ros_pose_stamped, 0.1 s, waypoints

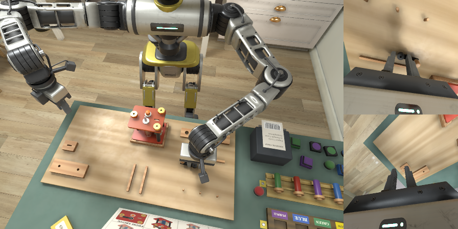R 401 -322 184, 1 0 -100, 50 87 0, 22. L 514 125 32, 0 0 -100, -8 -100 0, 28. Base. Camera 758 60 742, -53 -4 -84, -7 100 0
right_pose: {position: {x: 0.4015, y: -0.3220, z: 0.1844}, orientation: {x: 0.258, y: 0.966, z: 0.001, w: 0.003}}
right_gripper: {position: 0.0221}
left_pose: {position: {x: 0.5136, y: 0.1251, z: 0.0325}, orientation: {x: 0.999, y: -0.042, z: 0.002, w: 0.001}}
left_gripper: {position: 0.0282}
base: {forward: 0.0000, left: 0.0000, turn_left: 0.000}

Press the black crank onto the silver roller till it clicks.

right_pose: {position: {x: 0.4024, y: -0.3224, z: 0.1843}, orientation: {x: 0.264, y: 0.964, z: 0.001, w: 0.000}}
left_pose: {position: {x: 0.5137, y: 0.1250, z: 0.0329}, orientation: {x: 0.999, y: -0.042, z: 0.002, w: 0.002}}
left_gripper: {position: 0.0072}
base: {forward: -0.0001, left: 0.0000, turn_left: 0.000}
